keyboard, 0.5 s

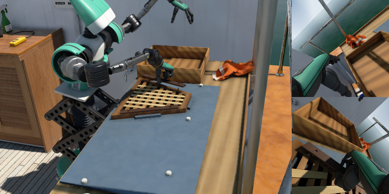R 51 766 1561, 3 100 -2, 63 -1 78, 10, tips 18 29 107, 18 64 108, 7 45 64, -10 42 57, -22 41 52. L 187 576 2001, 0 100 0, -95 0 32, 96, tips 15 12 123, 21 -106 124, 4 -106 125, -12 -107 122, -28 -104 102. Base. Camera 1677, -3 48 88, 100 6 0

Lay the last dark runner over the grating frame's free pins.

R> a1 f9 w1 i1 q1 x10
